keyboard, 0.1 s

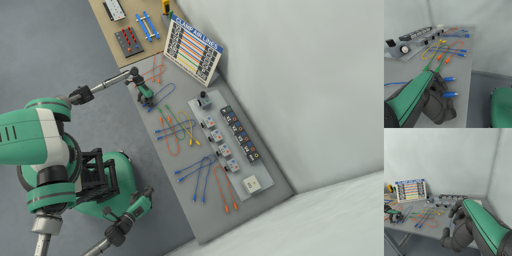R -215 1104 146, -12 70 70, 91 -20 36, 15, tips 17 26 106, 17 68 107, 6 44 75, -10 40 66, -21 39 59. L -301 1422 717, -23 86 -45, -89 1 46, 14, tips 17 -26 107, 17 -68 107, 6 -44 75, -9 -40 66, -21 -39 60. Base. Camera 1425, 0 93 37, 100 0 0

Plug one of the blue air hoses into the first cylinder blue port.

L> f2
